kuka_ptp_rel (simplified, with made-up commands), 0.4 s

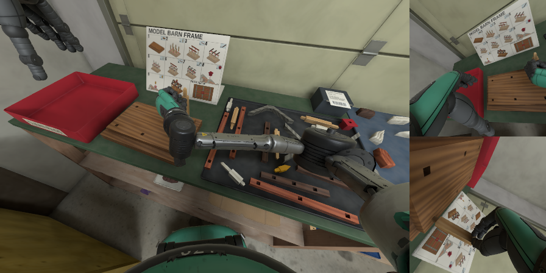R joints 65 22 -79 119 -14 -82 -5, 518 36 159, 87 -42 -26, 44 90 1, 2, tips 14 38 124, 20 53 126, 4 56 125, -10 40 66, -22 39 60. L joints 86 61 -35 122 76 -109 48, 435 241 331, 0 0 -100, -100 0 0, 96, tips 15 12 123, 21 -106 124, 4 -106 125, -13 -107 122, -28 -104 102. Torso joints 238. Base. Camera 137 -7 442, 62 -6 -78, -8 -100 1

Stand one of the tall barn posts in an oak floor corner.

R: PTP_REL {A1 1.04, A2 1.05, A3 2.81, A4 0.96, A5 9.11, A6 1.86, A7 -4.05}
R: GRIP(0.4)
R: SET_thumb({thumb_x 1.7, thumb_y 2.8, thumb_z 0.5})
